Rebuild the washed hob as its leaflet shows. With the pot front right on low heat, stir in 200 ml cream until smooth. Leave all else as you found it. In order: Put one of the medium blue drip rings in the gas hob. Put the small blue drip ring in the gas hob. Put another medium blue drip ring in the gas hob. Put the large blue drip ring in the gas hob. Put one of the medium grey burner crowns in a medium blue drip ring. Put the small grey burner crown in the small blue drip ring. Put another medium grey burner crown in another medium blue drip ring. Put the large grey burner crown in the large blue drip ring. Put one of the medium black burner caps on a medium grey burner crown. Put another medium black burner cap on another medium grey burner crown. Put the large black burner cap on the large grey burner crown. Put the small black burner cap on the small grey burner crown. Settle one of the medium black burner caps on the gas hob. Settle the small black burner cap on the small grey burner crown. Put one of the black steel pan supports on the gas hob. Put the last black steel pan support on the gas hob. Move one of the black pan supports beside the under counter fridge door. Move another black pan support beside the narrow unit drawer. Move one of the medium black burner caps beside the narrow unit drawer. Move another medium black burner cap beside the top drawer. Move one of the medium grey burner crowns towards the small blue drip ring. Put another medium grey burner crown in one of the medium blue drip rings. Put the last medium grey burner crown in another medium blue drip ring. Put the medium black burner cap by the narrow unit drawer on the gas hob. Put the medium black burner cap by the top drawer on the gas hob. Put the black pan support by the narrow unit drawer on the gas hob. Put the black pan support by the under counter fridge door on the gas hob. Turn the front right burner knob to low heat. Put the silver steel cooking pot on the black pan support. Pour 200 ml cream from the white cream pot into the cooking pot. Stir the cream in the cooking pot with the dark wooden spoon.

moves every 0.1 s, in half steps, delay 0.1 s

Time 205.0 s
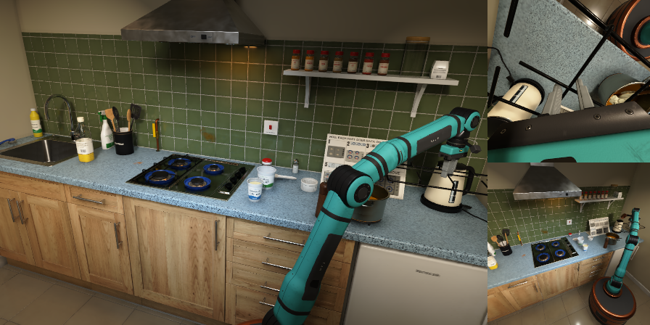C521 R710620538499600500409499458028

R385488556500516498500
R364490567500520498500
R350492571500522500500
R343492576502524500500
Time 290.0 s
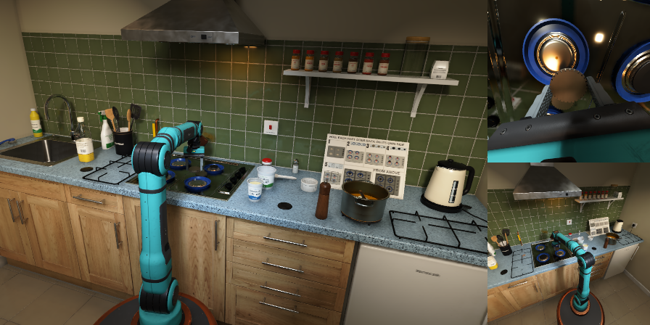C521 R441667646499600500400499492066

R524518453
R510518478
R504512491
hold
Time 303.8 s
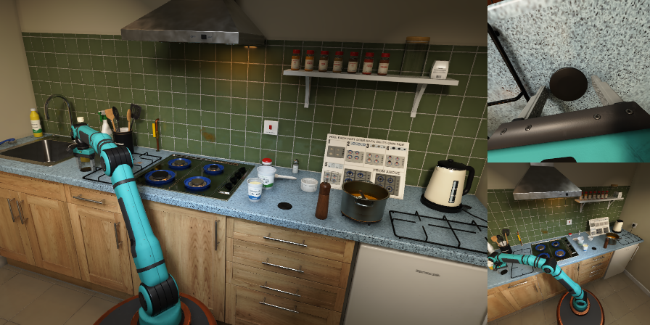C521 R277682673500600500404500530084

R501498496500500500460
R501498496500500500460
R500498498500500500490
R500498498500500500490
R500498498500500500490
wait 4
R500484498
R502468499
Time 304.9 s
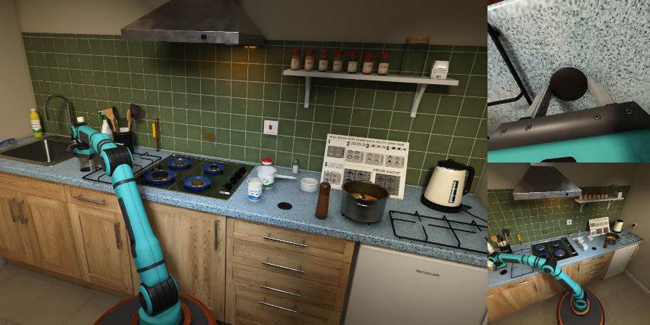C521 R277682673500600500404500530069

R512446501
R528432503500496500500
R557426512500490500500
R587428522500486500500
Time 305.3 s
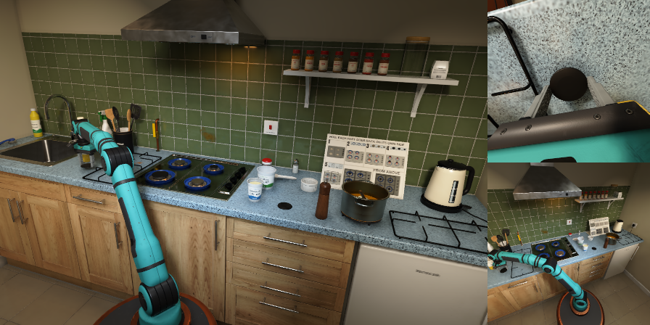C521 R280674674500600500404500529069

R620430530500480500500
R641432538500478500500
R655440539500476500500
R660452543500474500500
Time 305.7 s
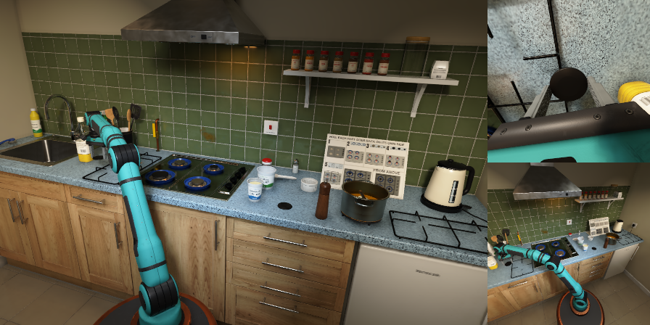C521 R298663679499600499402499518069

R666468544500474498500
R668482544502474499500
R669494543502474499500
R669502543502474500500
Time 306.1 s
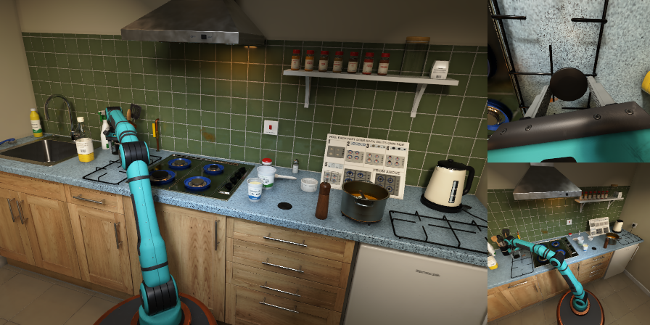C521 R325659687499600499400499503069

R669506543500476500500
R670508545500476498500
R670508545500476498500
R670506545502474499500
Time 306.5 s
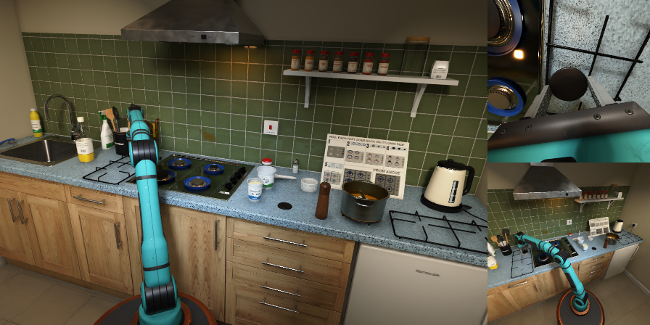C521 R352660694499600499401499489069

R668508544502474500500
R668508544500474500500
R668508544500476498500
R664508544500476498500
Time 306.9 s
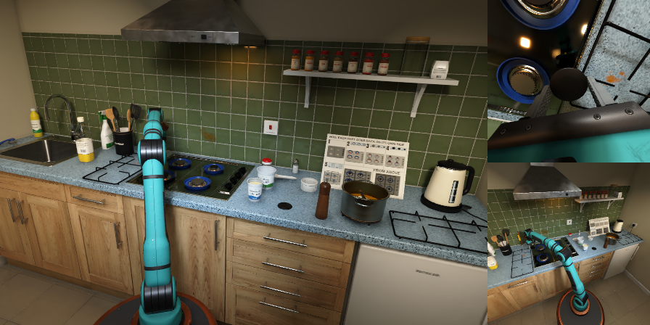C521 R379662702499600500403499475069

R649510538500478498500
R628510532500480498500
R588518520
R551524511
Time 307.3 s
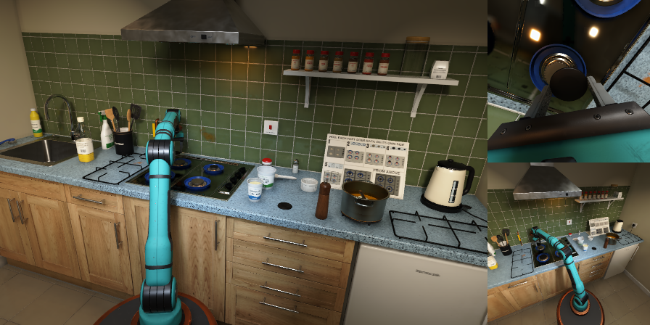C521 R403664709500600499407499463069

R522520503
R508510500500498500500
hold
hold
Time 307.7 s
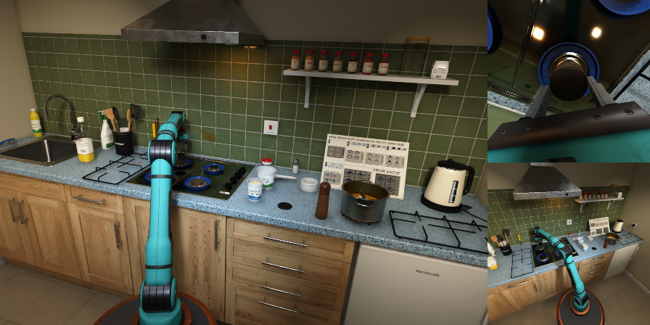C521 R407668710500600499408500462069

hold
R500512498502500500500
R500526498
R500540498
R499544496
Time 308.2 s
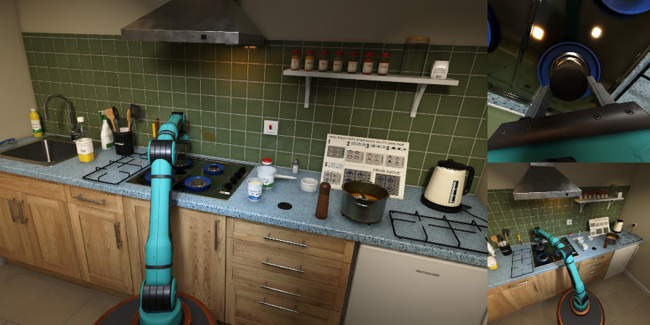C521 R407670710500600500408500461069

R499542496
R499534496
R500522498
R500510498502500500510
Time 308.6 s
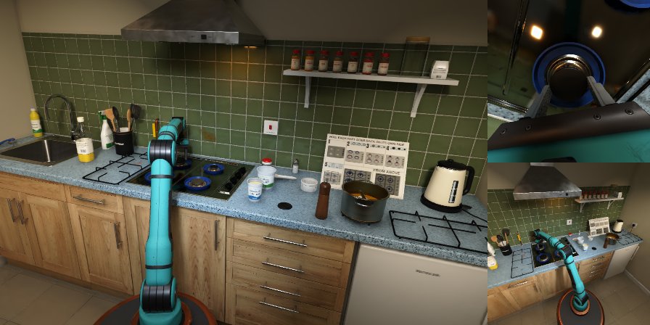C521 R407677710500600500408500461069

hold
hold
hold
hold
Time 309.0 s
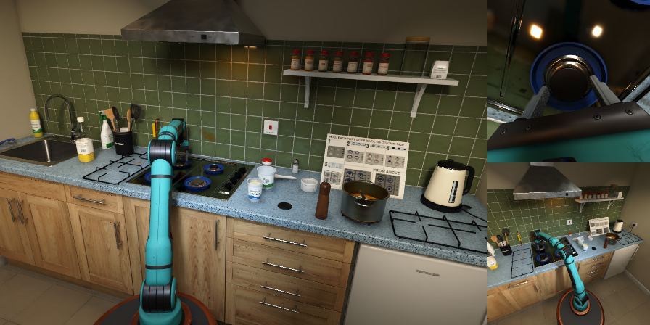C521 R407679710500600501408500461079

hold
R501480496
R504464493
R519444482500502500500
R538432464
R569426439500504500500
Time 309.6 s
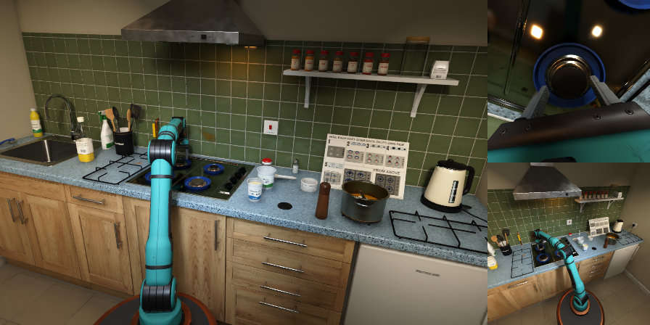C521 R408675709500600501408500461079

R594426414500506500500
R615426397500508500500
R625426387500508500506
R630428384500508500500
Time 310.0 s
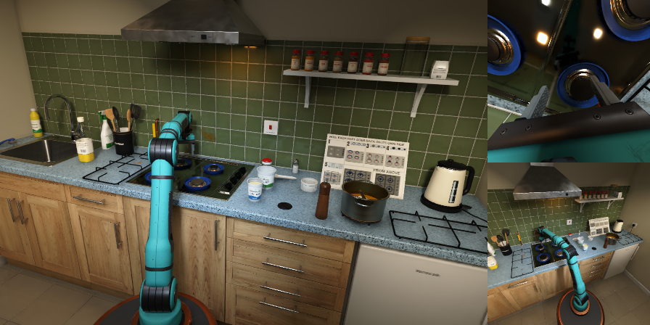C521 R421663698499600501407500464079

R633434381499508498500
R633440381499508498500
R636448378499510498500
R639456376500508500500
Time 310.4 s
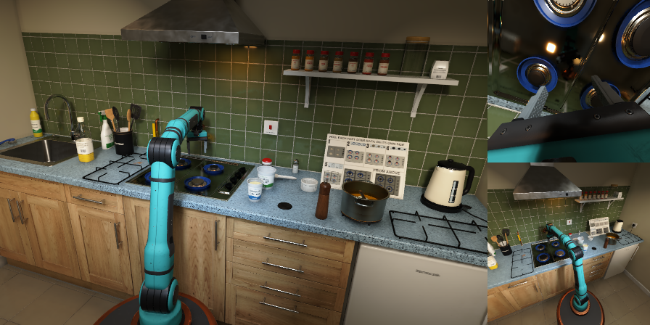C521 R442653680499600501405500468085

R641464375500508500500
R641474375500508500500
R641482375499510498500
R643488375499510498500
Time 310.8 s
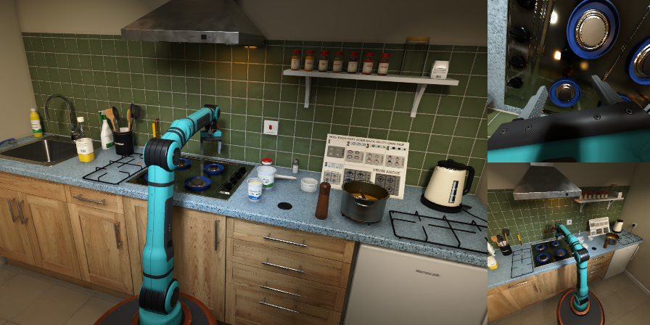C521 R464647660499600501404499473085

R643494373499508498500
R643498373499508498500
R643498373499508498500
R643500373499508498500
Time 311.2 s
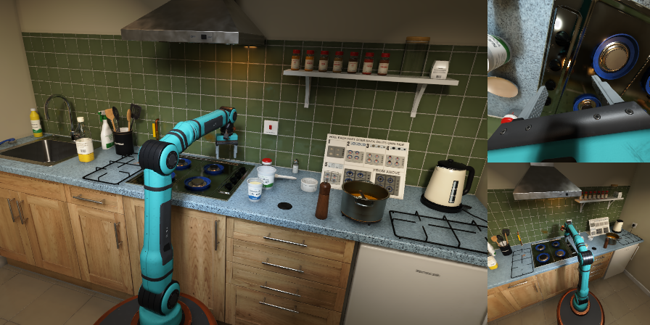C521 R486646640499600501403499478085

R643498373500508498500
R643500373500508500500
R643500373498508500500
R643500373499508498500
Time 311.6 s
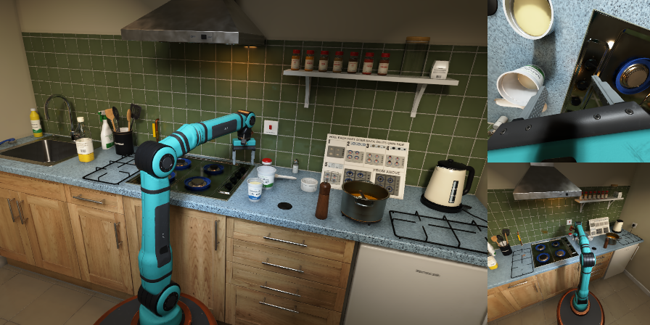C521 R509646620499600501402499482085

R641500375499508498500
R641500375499508498500
R641502375499510498500
R640520379499510498500
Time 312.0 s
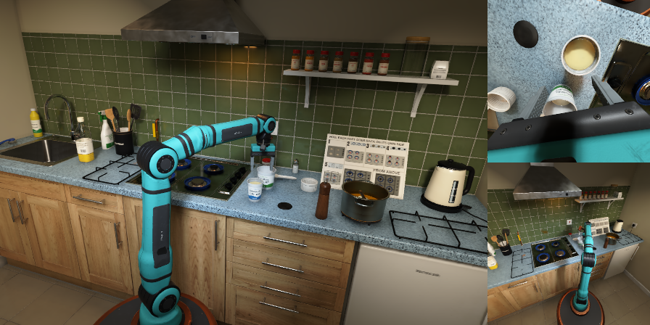C521 R532646601499600501401499487085

R630540384499510498500
R604570409498508500500
R572592436498508500500
R539590467
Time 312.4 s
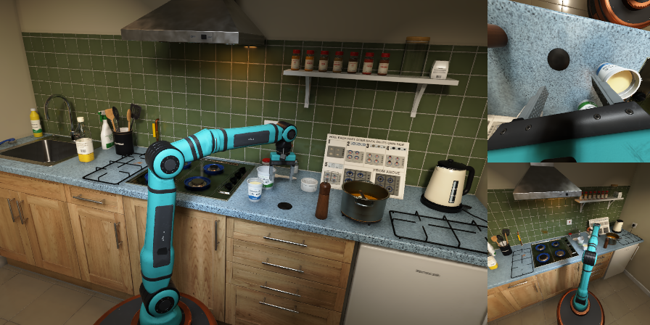C521 R553651582499600502400499492085

R517572484499504498500
R503542495
R500520498499502498500
R498506500
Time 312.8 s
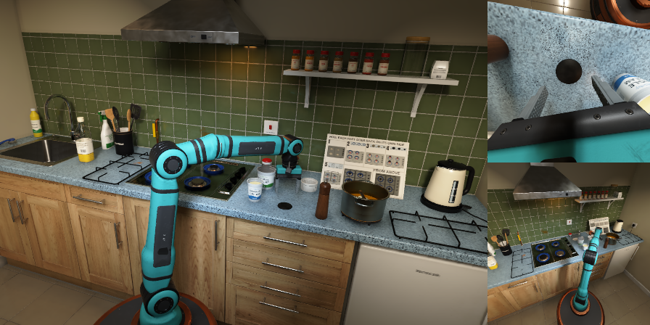C521 R558664578499600501400499495085

hold
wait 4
R496496501
hold
hold
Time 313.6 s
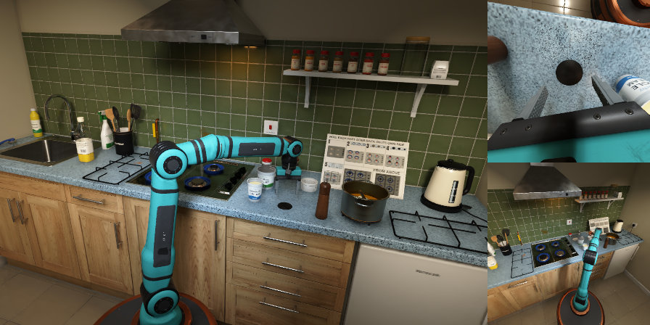C521 R558665578500600500400500495085

R496498501
hold
hold
R498508500
R498522500
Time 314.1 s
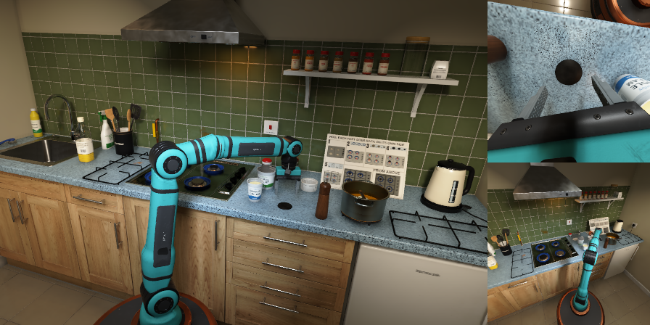C521 R558665578500600500400500495085

R498544500
R498560501
R498564501
R498558501
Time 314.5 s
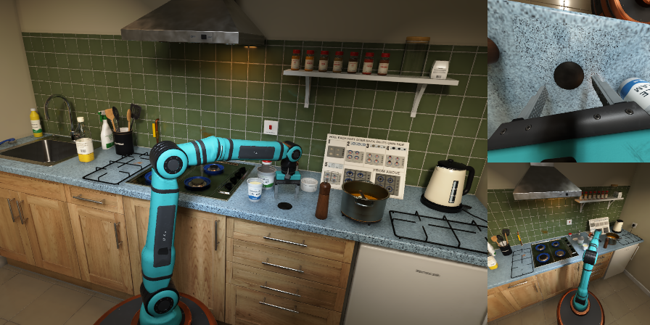C521 R558672578500600500400500495085

R496548499
R496538499
R496524499
hold
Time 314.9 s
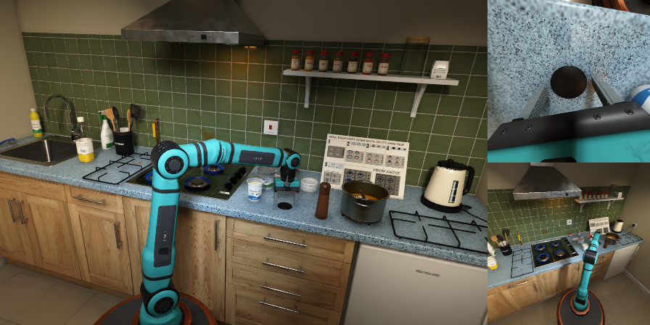C521 R558681578500600500400500495085

R498502500
hold
R498498500500500500460
R498498500500500500460
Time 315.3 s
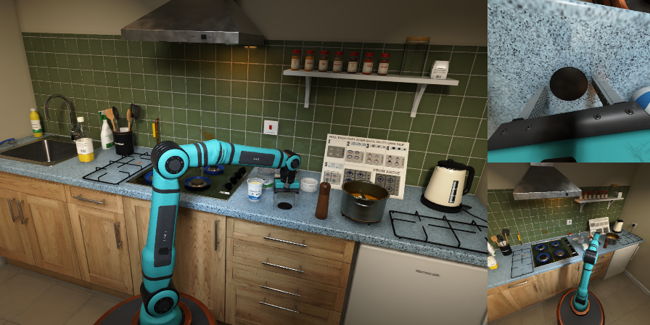C521 R558682578500600500400500495084

R498498500500500500460
R498498500500500500490
R498498500500500500490
R498498500500500500490
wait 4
R496482501
R495464503
R489438512
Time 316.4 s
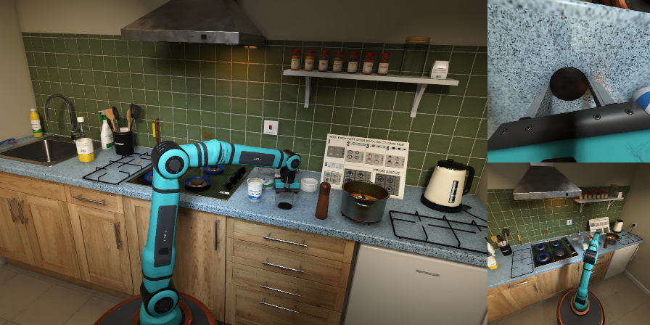C521 R558681578500600500400500495069

R482418524
R465398547
R451382570
R439370588
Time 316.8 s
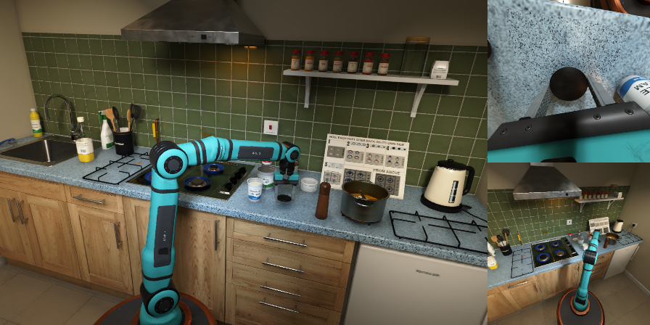C521 R556670582500600500400500495069

R428366595
R415372600500500500500
R398386602
R374412598
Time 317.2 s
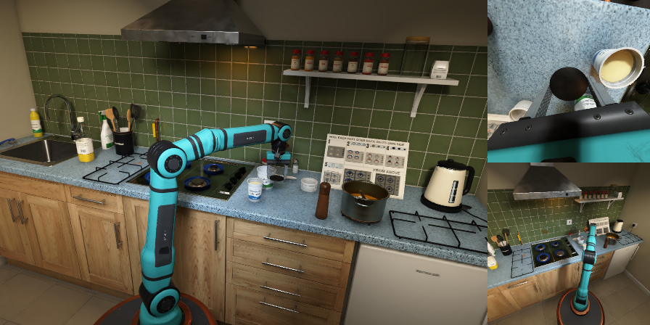C521 R545650596500600500400500495069

R355444593
R339480581
R332510571
R330534562
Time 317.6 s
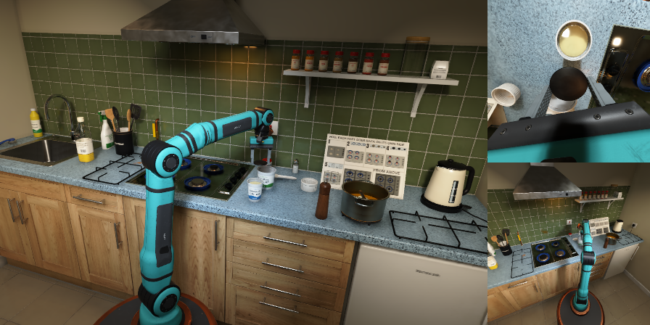C521 R524639612500600500400500495069

R327546555
R328554553
R328556552
R328558552
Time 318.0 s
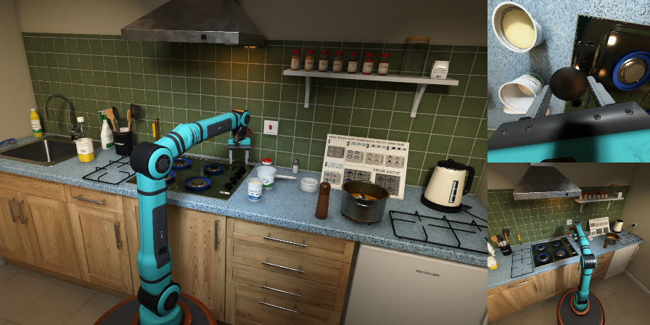C521 R497645622501600500400501495069

R328558552
R329556550
R331554548
R345552543
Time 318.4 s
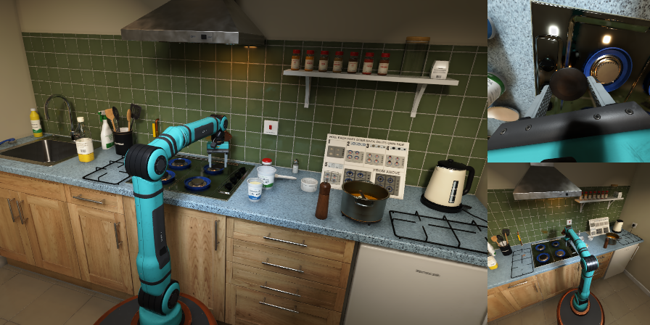C521 R470655630501600500400501495069

R367550539
R406548528
R445544515
R476530504
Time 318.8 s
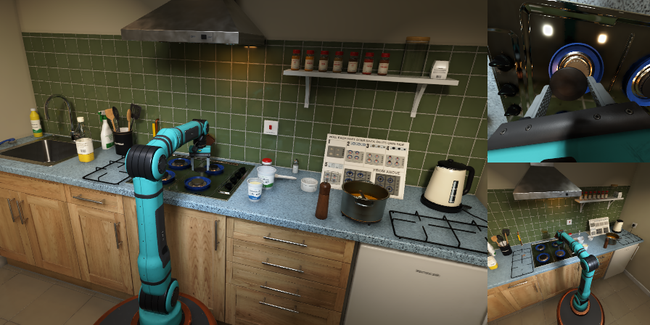C521 R448663637501600500400501495069

R490516499
hold
hold
R500498498
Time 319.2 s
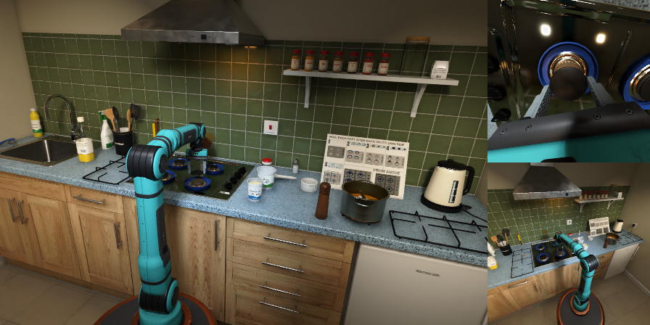C521 R445667638500600500400500495069

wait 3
R503498497
R503498495
hold
R501496496
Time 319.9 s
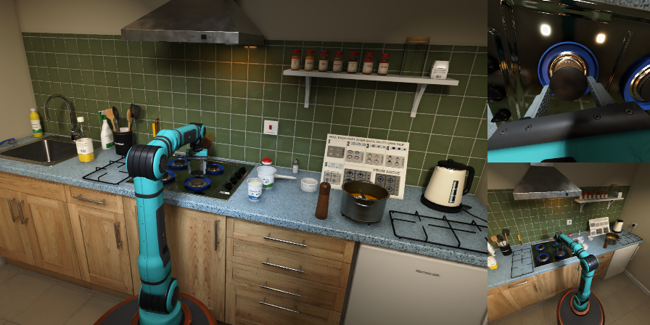C521 R445667638500600500400500495069

hold
hold
R500512498
R500528498
R500544498
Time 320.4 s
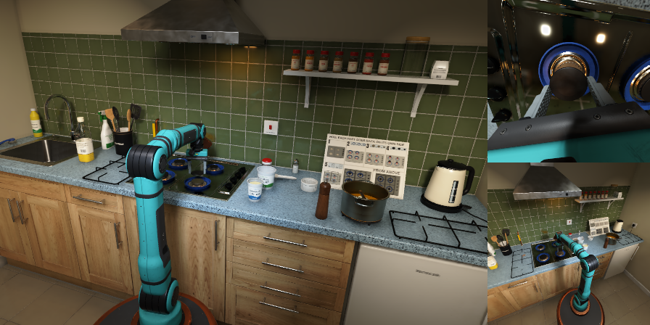C521 R445667638500600500400500495069

R500548500
R499546498
R500536498
R499522498
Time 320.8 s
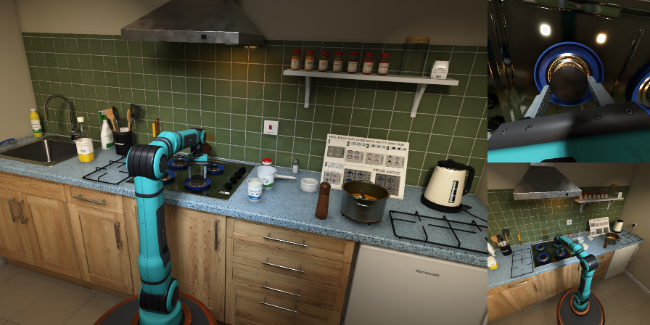C521 R445675638500600500400500495069

R500510498500498500510
hold
hold
hold
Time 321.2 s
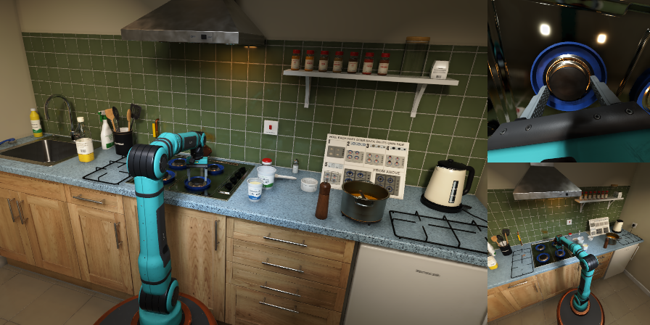C521 R445678638500600500400500495079

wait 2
R499484498
R494468500500502500500
R475452508500508498500
R448448518500516498500
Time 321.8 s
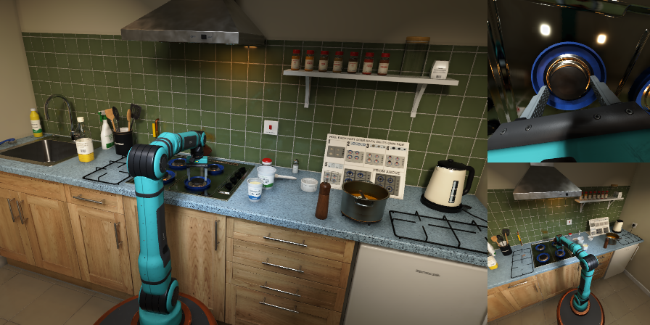C521 R445677638500600500400500495079

R409456533500526500500
R375466547502536500500
R350474555500542500500
R336476560500546500468
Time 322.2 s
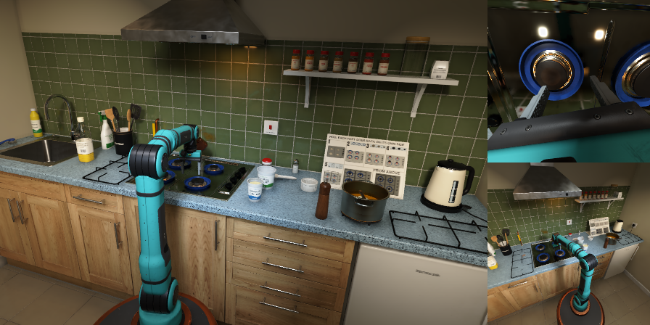C521 R433669643500600500400500507079

R332476563500548500500
R329476564501550502500
R329476564501550502500
R329476564501550502500
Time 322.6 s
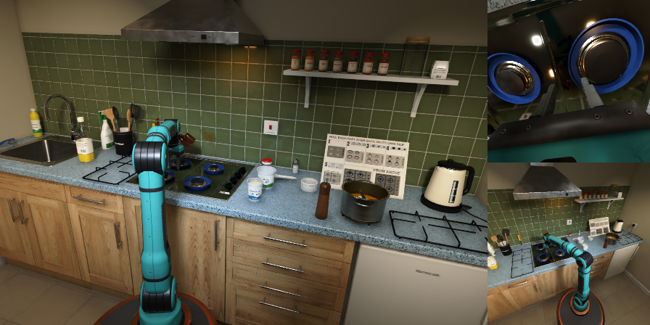C521 R407666653501600500406501533047

R329478564500548502500
R329478564500548502500
R327478564500550502500
R327476564501550502500
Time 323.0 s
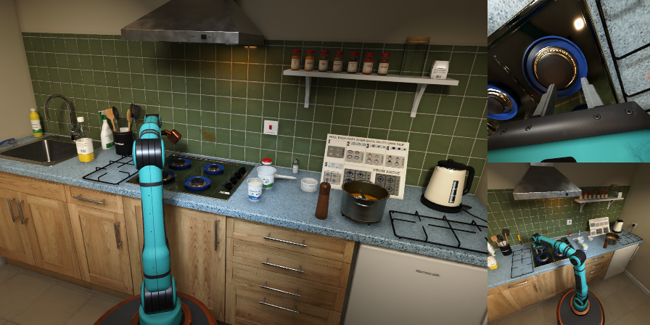C521 R380663664501600500418501557047

R330476562502550500500
R334478561502548500500
R348480556500544502500
R366482549500538502500
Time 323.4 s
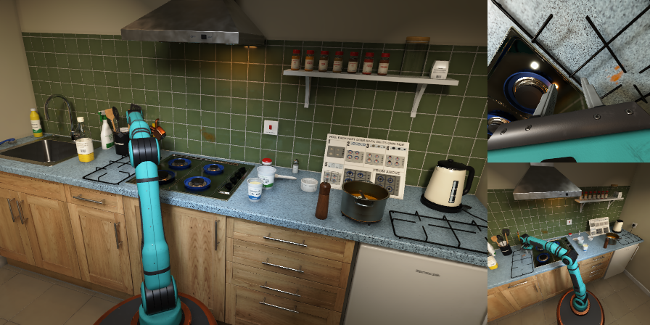C521 R352659674501600500437500578047

R398486538500528502500
R428488525500520502500
R459492514
R480494505
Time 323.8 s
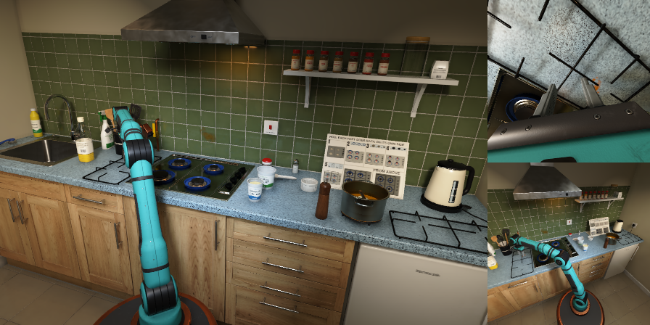C521 R334657682501600500452500588047

R494496500502502500500
hold
hold
hold
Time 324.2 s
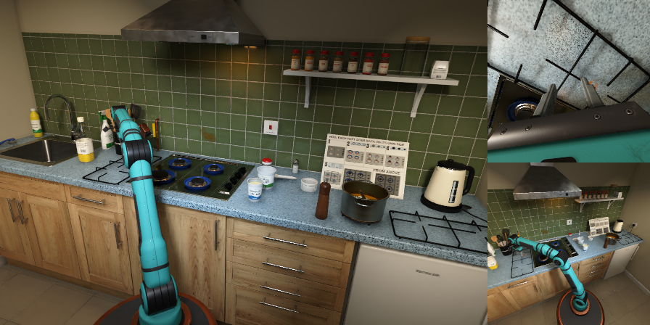C521 R331657683500600500455500589047

R500510498
R500524498
R502550499
R504570501500500502500
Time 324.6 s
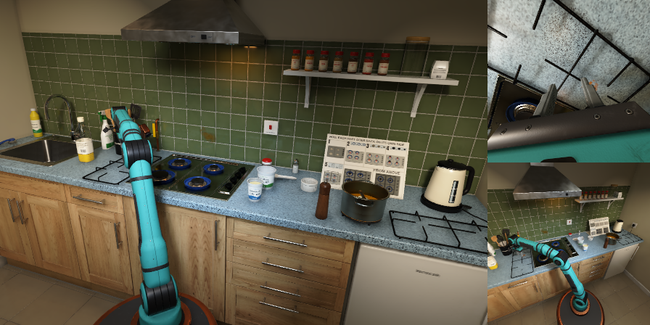C521 R331658683500600500455500589047

R504578501
R502574499
R501560496
R501546496
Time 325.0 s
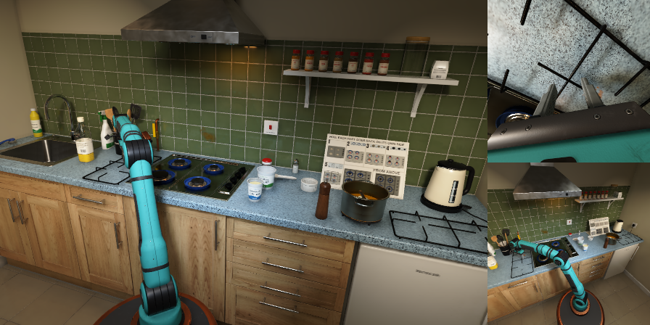C521 R332670683500600500454500589047

R501528496
hold
hold
hold
